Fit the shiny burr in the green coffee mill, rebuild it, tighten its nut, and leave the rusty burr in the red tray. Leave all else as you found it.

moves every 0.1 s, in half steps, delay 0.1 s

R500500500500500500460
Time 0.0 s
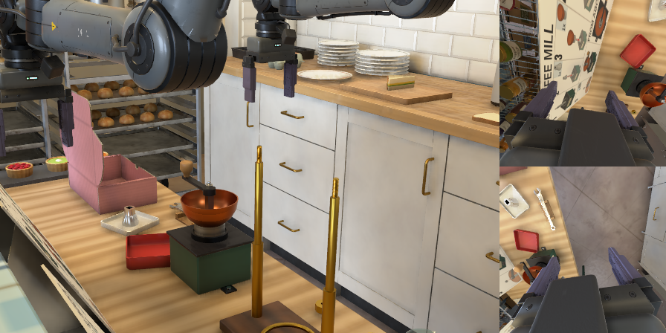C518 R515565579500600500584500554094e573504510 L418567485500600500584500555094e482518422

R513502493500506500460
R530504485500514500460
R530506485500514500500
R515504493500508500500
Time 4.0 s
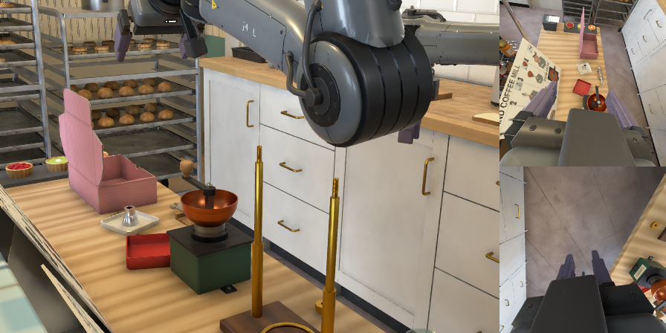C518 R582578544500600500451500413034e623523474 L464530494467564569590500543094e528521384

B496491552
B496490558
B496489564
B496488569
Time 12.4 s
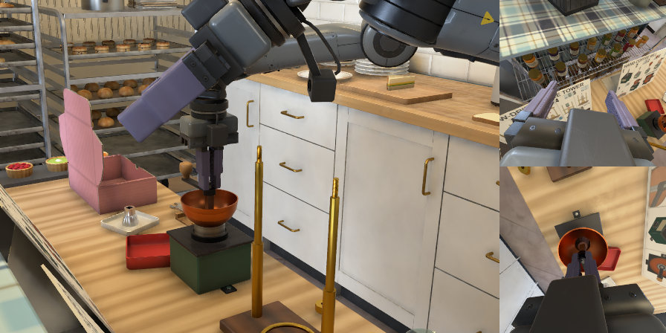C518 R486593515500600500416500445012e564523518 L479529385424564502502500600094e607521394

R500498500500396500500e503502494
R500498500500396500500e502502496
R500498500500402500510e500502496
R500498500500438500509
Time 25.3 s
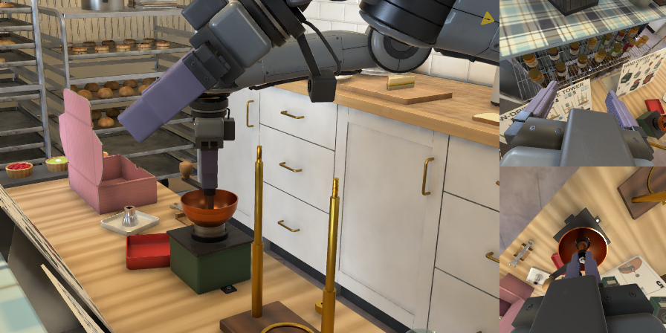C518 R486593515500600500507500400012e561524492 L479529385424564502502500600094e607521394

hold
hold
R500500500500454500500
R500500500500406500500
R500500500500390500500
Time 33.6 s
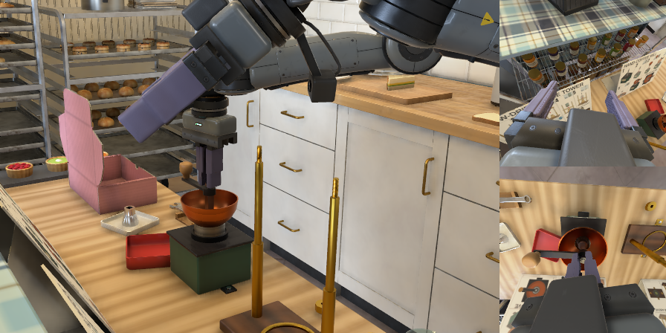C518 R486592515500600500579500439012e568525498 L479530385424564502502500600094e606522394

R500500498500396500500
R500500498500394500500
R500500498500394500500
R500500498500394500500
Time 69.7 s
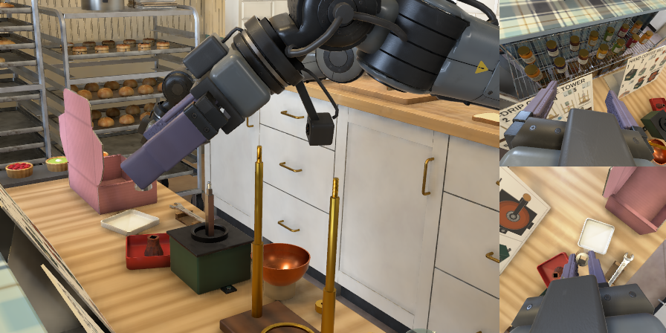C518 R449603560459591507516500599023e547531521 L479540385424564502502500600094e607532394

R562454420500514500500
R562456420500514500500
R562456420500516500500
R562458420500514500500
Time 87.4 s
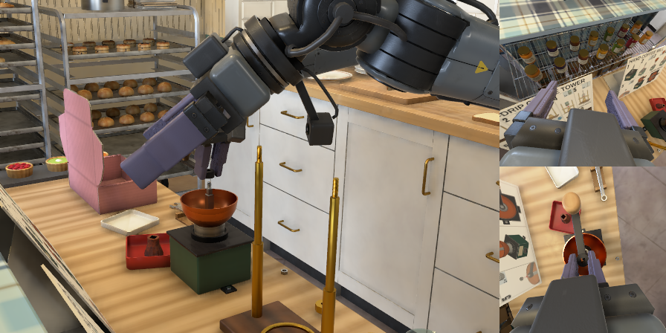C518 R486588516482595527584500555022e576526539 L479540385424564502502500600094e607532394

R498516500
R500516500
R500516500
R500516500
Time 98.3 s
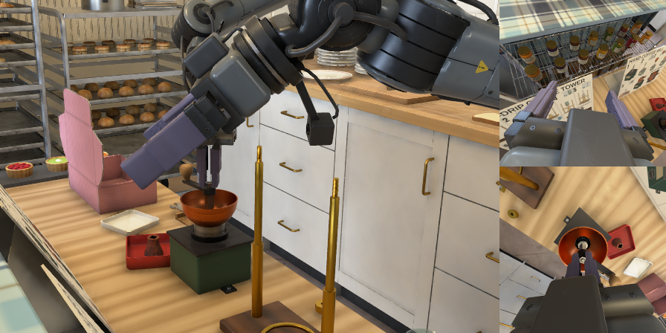C518 R486593515500600500402500521012e534500566 L479540385424564502502500600094e607531394

R502504500500610500500
R502504500500610500500e504506496
R502504500500612500500
R502504500498612500500e500502500
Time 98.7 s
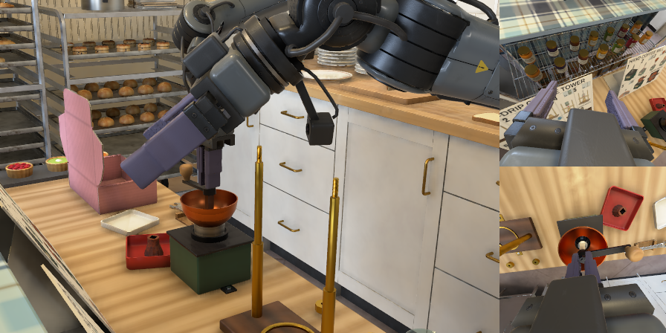C518 R486593515500600500450499587012e537503564 L479540385423564502502500600094e607531394

R502504500498610500500
R502504500500610500500e496498502
R502504500500604500510
R502504500498564500509
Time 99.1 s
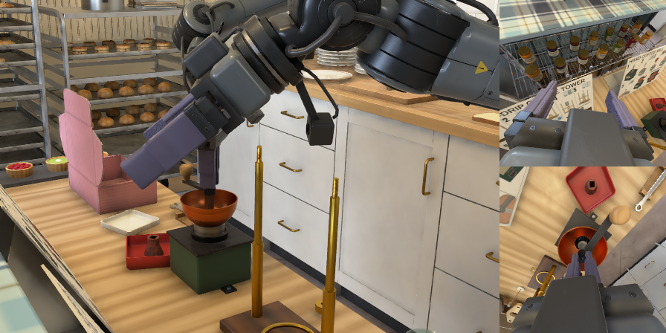C518 R486593515499600501530500595012e537503564 L479540385423564502502500600094e607532394

R502504500498524500500
hold
R498500498500492500500
R498498498500454500500
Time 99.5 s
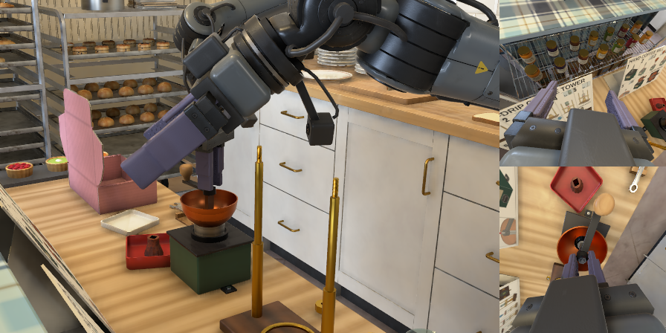C518 R486593515500600500547500588021e538504564 L479540385424564502502500600094e607532394

R500498500500416500500
R500498502500398500500
R500500500500394500500
R500500498500394500500
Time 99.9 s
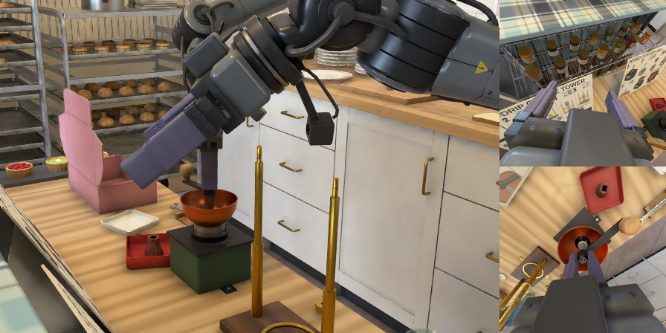C518 R486593515500600500486500599021e535501565 L479540385424564502502500600094e606532394

R500500500500394500500
R500498502502394500500
R500498500500396500500
R500500500500396500500
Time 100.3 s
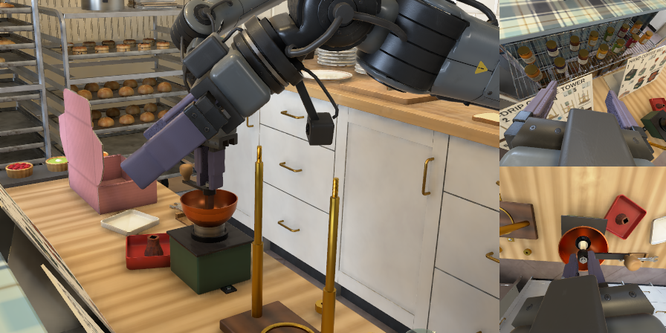C518 R486593515500600500419500559021e532498566 L479540385424564502502500600094e606532394

R500500502500394500500
R500500500500394500500
R500500498500394500500
R500500500500394500500e485480505
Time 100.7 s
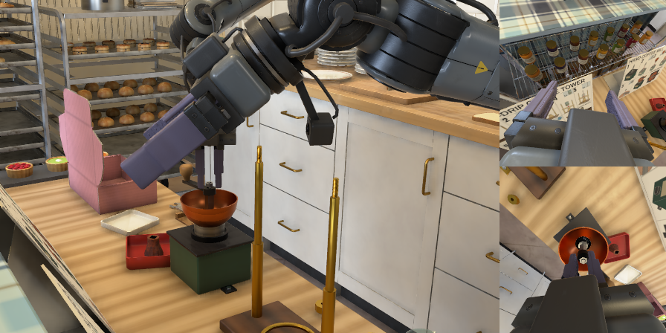C518 R486593515500600500402500482021e530495567 L479540385424564502502500600094e607532394

R500500502500394500500
R500498500500396500500
R500500498500394500500
R498500500500394500500
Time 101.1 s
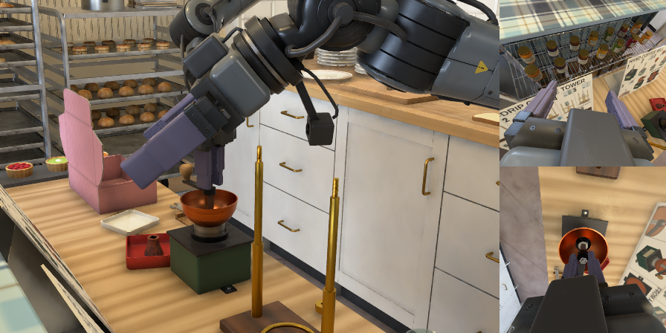C518 R486593515500600500444500417021e527492568 L479540385424564502502500600094e607532394

R500500502500394500500
R502498500500394500500
R500498500500394500500
R498500500500396500500
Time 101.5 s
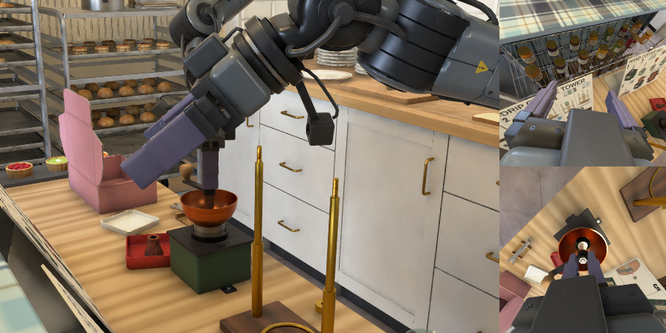C518 R486593515500600501522501402021e525489568 L479540385424564502502500600094e607532394

R500500500498396500500
R500500500498394500500
R500500500500394500500
R500498500500394500500
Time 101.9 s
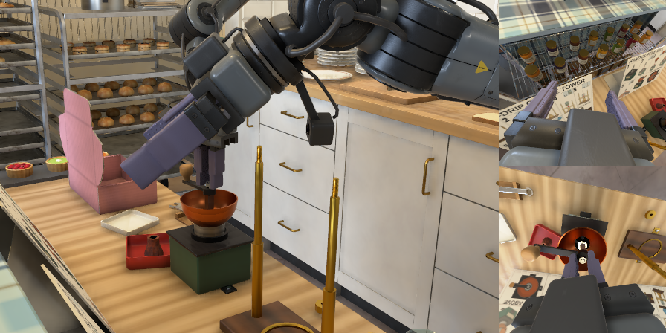C518 R486593515500600500585500448021e523487568 L479540385424564502502500600094e607532394

R500498500500402500479
R500500500500440500500
R500502500500478500500
R500500500
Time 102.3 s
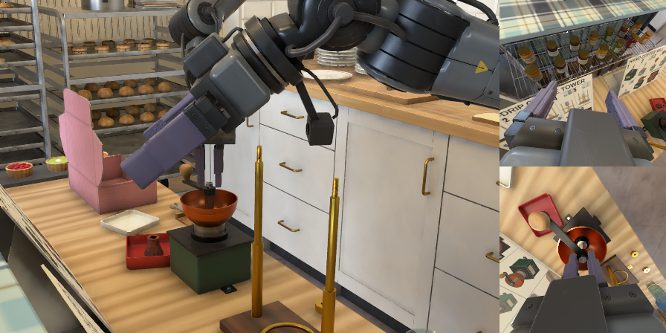C518 R486593515500600500600500502021e521485568 L479540385424564502502500600094e607532394

hold
hold
hold
hold
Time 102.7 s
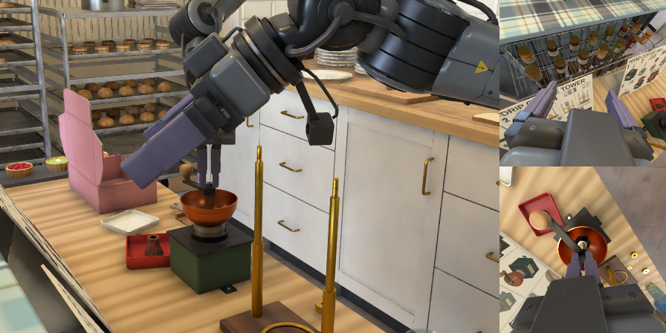C518 R486593515500600500600500503012e521485568 L479540385424564502502500600094e607532394

R500500500500544500500
R500500500500588500500
R502500500500602500500
R502500500500602500500
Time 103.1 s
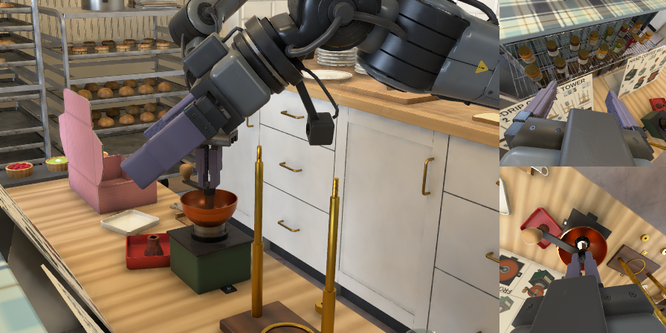C518 R486593515500600500592500461012e522486568 L479540385424564502502500600094e607532394

R502500500500602500500
R502500500500602500500
R502500500500604500500
R502500500500604500500
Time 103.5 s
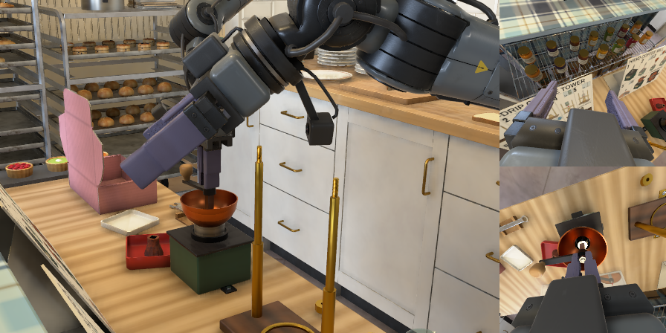C518 R486593515500600500538500408012e524488568 L479540385424564502502500600094e607532394

R502500500498602500500
R502500500498602500500
R502500500500604498500
R502500500500604498500
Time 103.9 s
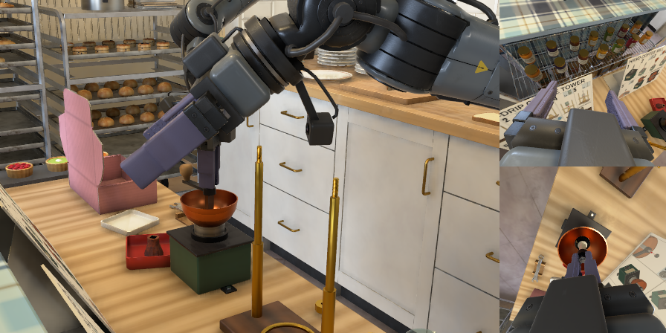C518 R486593515500600500462500408012e527491568 L479540385424564502502500600094e607532394

R502500498500602500500
R502500498500602500500e504506498
R502500498498604500500
R502500498498604500500
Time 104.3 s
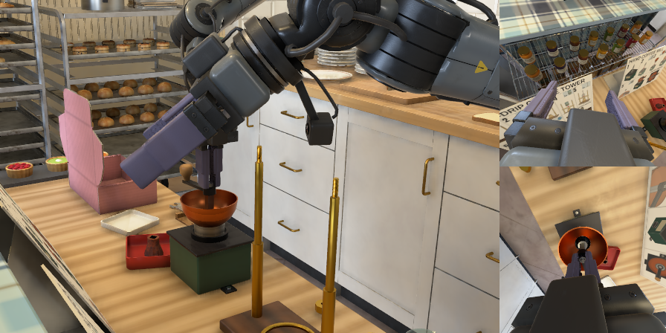C518 R486593515500600500408500462012e528493568 L479540385423564502502500600094e607532394

R502500498500602500500
R500500498500602500500
R500500498498602500500
R500500498498604500500
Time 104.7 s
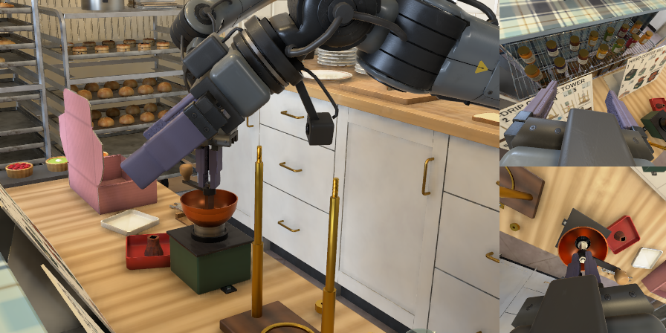C518 R486593515500600501407500538012e530496567 L479540385424564502502500600094e607532394

R500500498498604500500
R500500498498602500500
R500500500500604500500
R500500500500596500510
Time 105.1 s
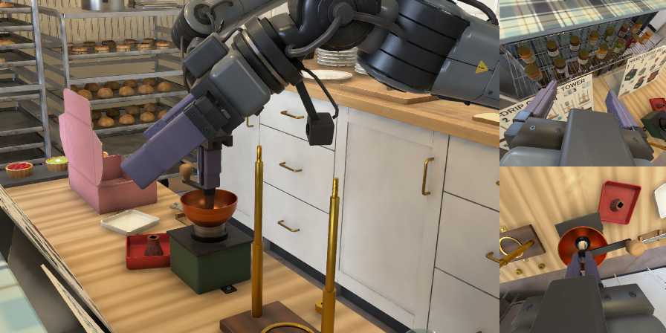C518 R486593515500600500462500592012e533499566 L479540385424564502502500600094e607532394

R500500500498558500509
R500500500498520500500
R500500500500504500500
R500500500500492500500
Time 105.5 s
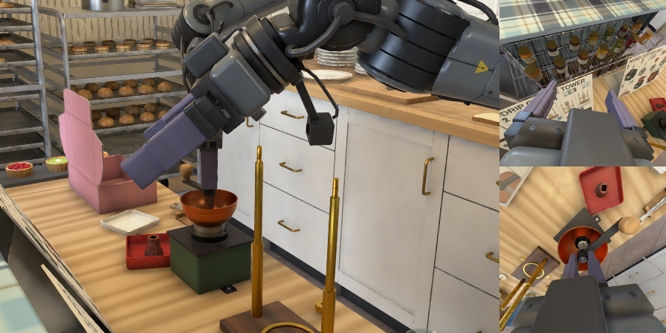C518 R486593515500600500497500600021e535501565 L479540385424564502502500600094e607532394

R500500498500452500500
R500498500500412500500
R498498500500394500500
R500500502500390500500
